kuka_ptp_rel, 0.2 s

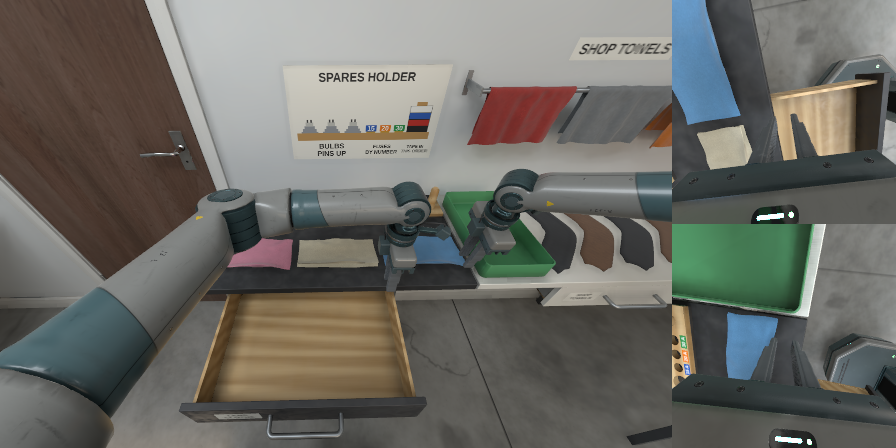R joints 103 55 -122 106 -96 62 -39, 610 -368 876, 15 0 -99, -99 0 -15, 26. L joints 77 -2 -88 85 77 -91 -3, 542 -145 860, 0 0 -100, -100 0 0, 26. Torso joints 701. Base. Head 0 42. Camera 140 -3 1433, 74 0 -67, 0 -100 0

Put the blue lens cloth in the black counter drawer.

R: PTP_REL {A1 -1.92, A2 -2.06, A3 0.36, A4 -4.18, A5 2.12, A6 -0.32, A7 -2.57}
L: PTP_REL {A1 -0.04, A2 -2.79, A3 -0.22, A4 -8.18, A5 -0.96, A6 1.36, A7 -5.18}
